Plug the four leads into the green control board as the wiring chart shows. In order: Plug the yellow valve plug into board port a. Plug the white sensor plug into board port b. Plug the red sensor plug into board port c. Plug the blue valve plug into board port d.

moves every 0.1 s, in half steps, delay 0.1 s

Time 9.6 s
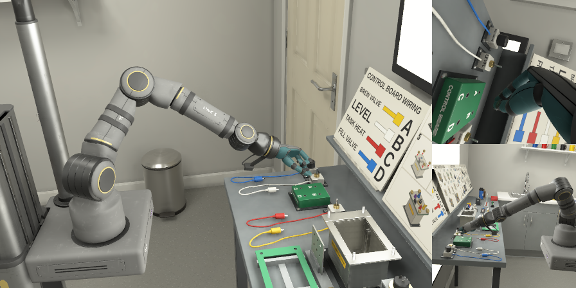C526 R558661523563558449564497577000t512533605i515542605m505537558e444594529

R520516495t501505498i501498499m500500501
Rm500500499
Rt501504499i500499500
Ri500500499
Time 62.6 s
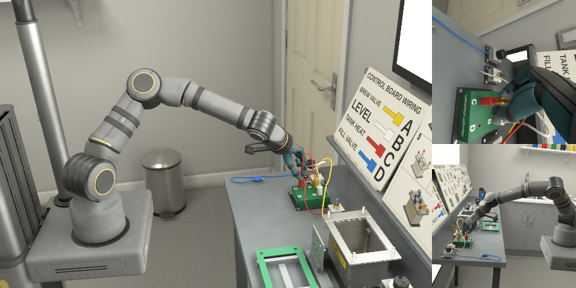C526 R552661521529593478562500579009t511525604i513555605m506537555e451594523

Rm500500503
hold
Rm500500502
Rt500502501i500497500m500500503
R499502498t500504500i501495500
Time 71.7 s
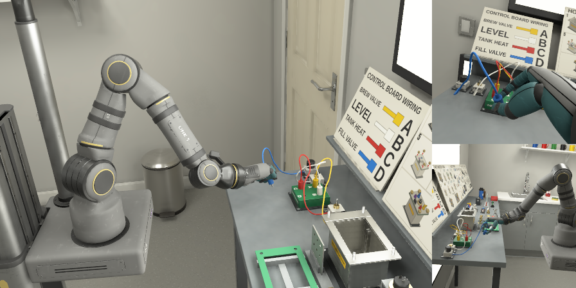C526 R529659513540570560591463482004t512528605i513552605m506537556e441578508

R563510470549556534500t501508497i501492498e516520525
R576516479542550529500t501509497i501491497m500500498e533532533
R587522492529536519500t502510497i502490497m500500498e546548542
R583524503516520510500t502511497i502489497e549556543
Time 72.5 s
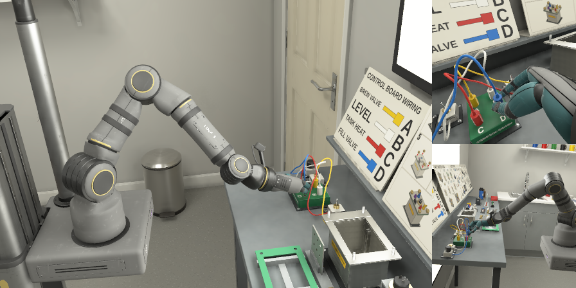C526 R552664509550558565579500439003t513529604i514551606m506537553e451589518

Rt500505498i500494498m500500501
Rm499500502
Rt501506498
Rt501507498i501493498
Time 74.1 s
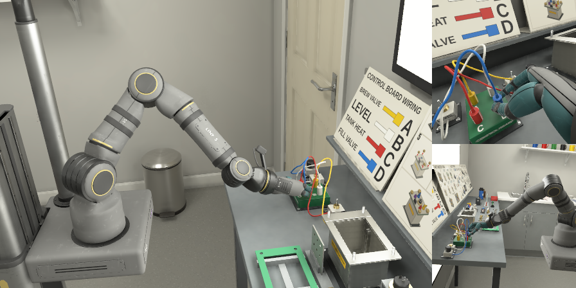C526 R552666510551558564578500438003t513528604i514551605m505537554e452592519

Rt502520493i503481492
R502502499t502522492i503479491
R502502499t501519493i500482492
Rt502521492i499480491
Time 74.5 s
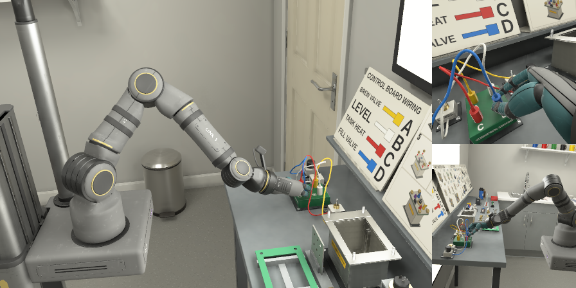C526 R552667510551558564578500438002t513529604i516550606m505537553e452592519

R501504497t503522491i503479490
R500506500e502510510
R502510499t502522491e503514516
R502512499i504479491m500501499e502518519
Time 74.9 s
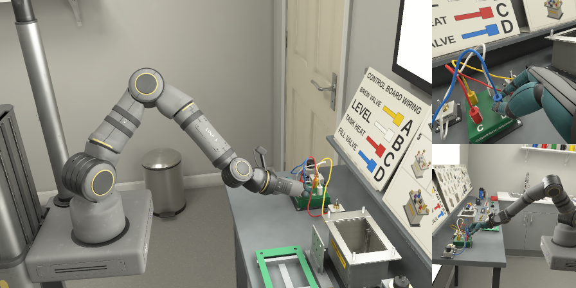C526 R552667510551557564578500438002t513529604i513550605m505537553e452592520

Re502516514
hold
R500508500
hold
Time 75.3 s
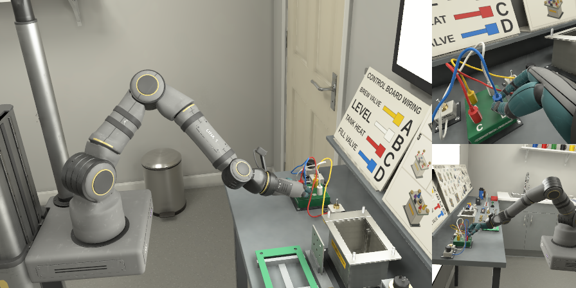C526 R552667510551557564578500438003t514529604i513550605m505538552e453594522

hold
R500510500
R500512500
R500514500
R500514500
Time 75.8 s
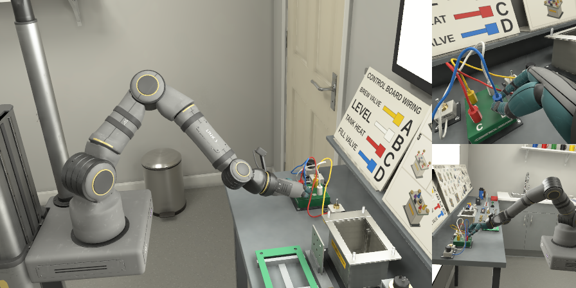C526 R552668510551557564578500438003t514529604i513550605m505538552e453594522

R500512500
hold
hold
R500504500i504479491
R501500497t500513495i502487495m500499502
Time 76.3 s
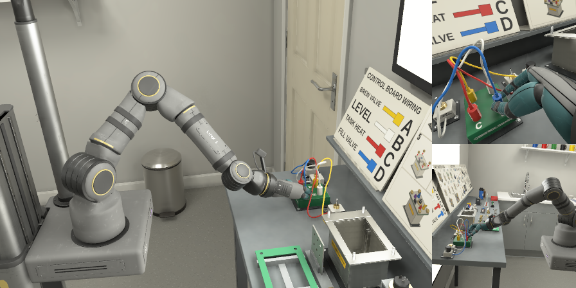C526 R552669510551557564578500438003t514529604i513550605m505538552e453595523

Rt499497499i500503499m500497505
R497498495t499486500i500514500m500500506
R493494490t499484500i500515500m500500508
R488486484i500513500
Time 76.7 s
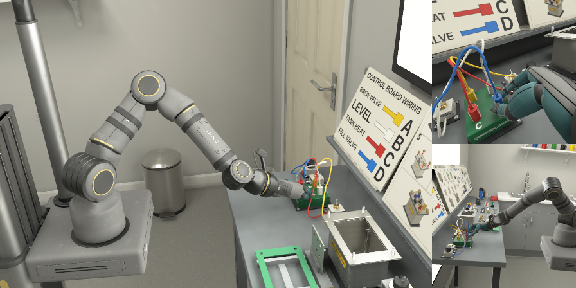C526 R552669510551558564578500438008t513525604i513554605m505536557e453595522

R476474472t500494500i500505500
R461464459i500501500
R444452447
R432446441
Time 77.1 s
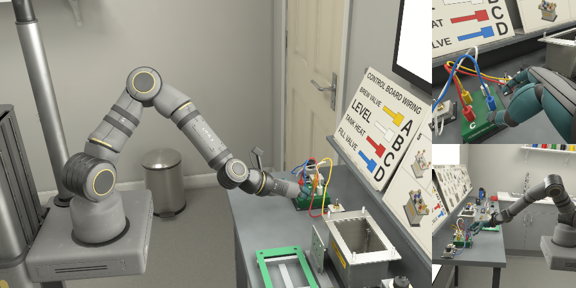C526 R548665505551558564578500438026t513513604i513566605m505537562e450590520

R422446442
R416448444
R420456452
R428464459500498500500
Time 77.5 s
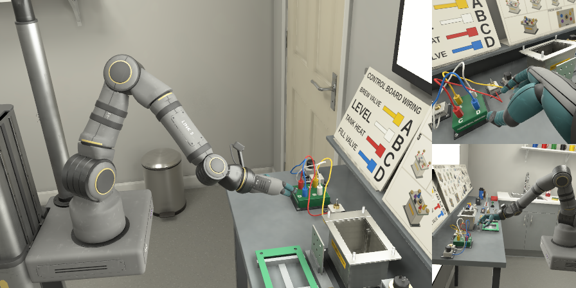C526 R535655496551558564578500438026t513513604i513566605m505537562e440579511

R445476473e438464430
R463486482e456478448
R481494492e476490474
hold
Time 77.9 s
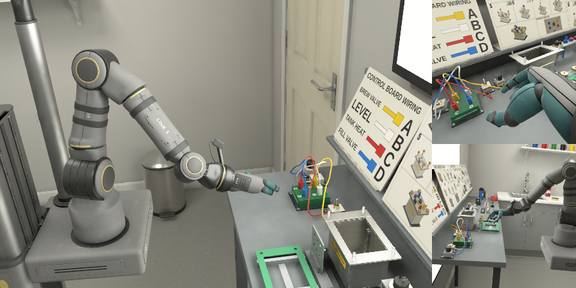C526 R524650490551558564579500438026t513513604i513566605m505537562e428571498

hold
hold
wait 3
R503500501
hold
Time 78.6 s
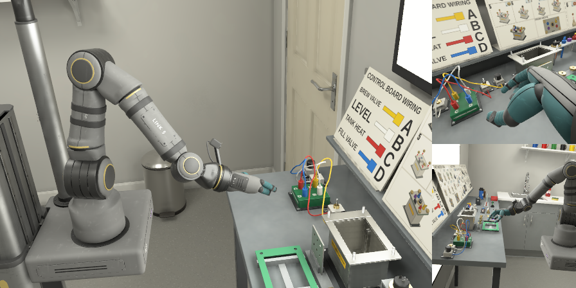C526 R523650490550558564579500438026t513513604i513566605m505537562e427571496

hold
hold
hold
hold
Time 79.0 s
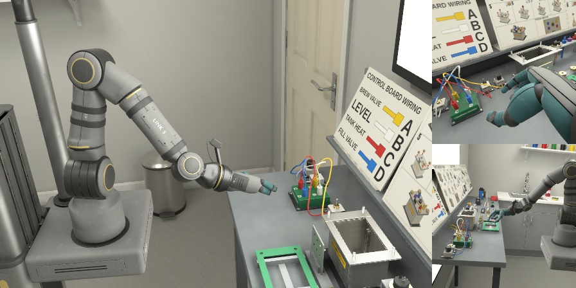C526 R523650490550558564579500438026t513513604i513566605m505537562e427571496

hold
hold
hold
hold
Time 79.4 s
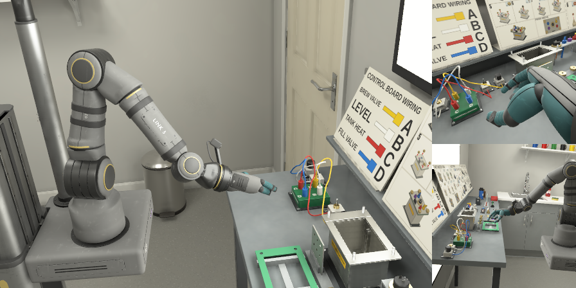C526 R523650490550558564579500438026t513513604i513566605m505537562e427571496

hold
hold
hold
hold
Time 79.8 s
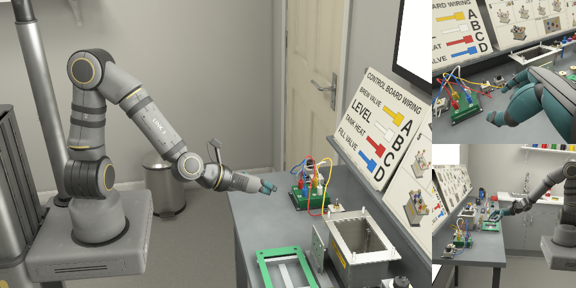C526 R523650490550558564579500438026t513513604i513566605m505537562e427571496

done
